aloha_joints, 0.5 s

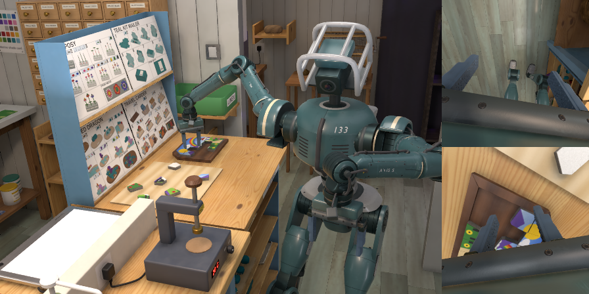R joints 44 138 -101 85 134 -56 -126, -35 -698 81, -1 -1 -100, 83 -56 0, 56. L joints 108 36 -95 77 103 -98 41, 537 215 210, 0 0 -100, 0 -100 0, 110. Torso joints 377. Base. Camera 1457 554 886, -74 -54 -39, -57 82 -5
[1.883, 0.627, -1.666, 1.338, 1.796, -1.715, 0.717, 1.00, 0.774, 2.411, -1.766, 1.490, 2.335, -0.975, -2.200, 0.51, 0.377, 0.000, 0.000, 0.000]

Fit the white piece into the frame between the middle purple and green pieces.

[1.882, 0.628, -1.666, 1.338, 1.796, -1.715, 0.717, 1.00, 0.766, 2.219, -1.560, 1.425, 2.201, -1.045, -2.541, 0.51, 0.378, 0.000, 0.000, 0.000]
